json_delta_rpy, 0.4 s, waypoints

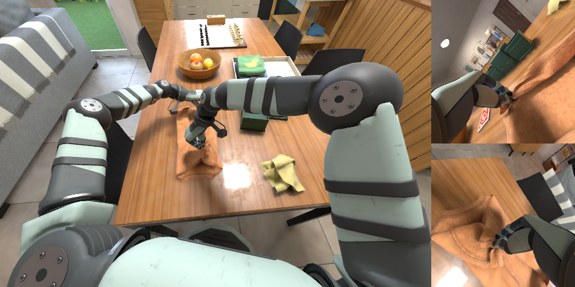R 428 125 805, 7 -22 -97, -34 91 -23, 0, tips 12 31 105, 18 43 106, 3 39 105, -11 39 103. L 656 158 782, 19 -37 -91, -35 84 -41, 0, tips 11 -35 105, 19 -42 106, 3 -42 106, -10 -38 102. Base. Head 10 55. Camera 126 15 1277, 56 10 -82, 18 -98 0

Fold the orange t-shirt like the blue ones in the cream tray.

{"right": {"position": {"x": -6.4, "y": 21.9, "z": -22.5}, "rotation": {"roll": -2.1, "pitch": -0.9, "yaw": -0.9}, "thumb": {"thumb_x": 5.6, "thumb_y": 37.6, "thumb_z": -22.5}, "index": {"index_x": -3.2, "index_y": -21.9, "index_z": -11.7}, "middle": {"middle_x": 1.6, "middle_y": -11.5, "middle_z": -7.3}, "ring": {"ring_x": 0.0, "ring_y": -0.1, "ring_z": 0.0}}, "left": {"position": {"x": -2.9, "y": 12.6, "z": -9.3}, "rotation": {"roll": -4.7, "pitch": -2.2, "yaw": -0.8}, "thumb": {"thumb_x": 7.0, "thumb_y": -37.5, "thumb_z": -23.2}, "index": {"index_x": -3.9, "index_y": 23.3, "index_z": -12.5}, "middle": {"middle_x": 0.7, "middle_y": 12.0, "middle_z": -6.7}, "ring": {"ring_x": 0.0, "ring_y": -0.6, "ring_z": -0.1}}}
